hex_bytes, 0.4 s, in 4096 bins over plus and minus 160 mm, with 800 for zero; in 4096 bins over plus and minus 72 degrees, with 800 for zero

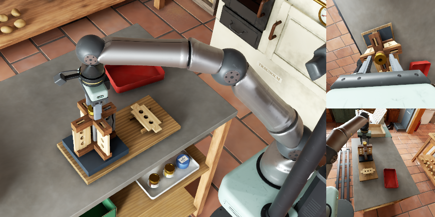R -115 966 829, 0 100 0, -45 0 89, 50. Base. Camera 1183, 7 75 66, 100 -9 0

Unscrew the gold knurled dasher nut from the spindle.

8037F380C8027F9800D0C800800800
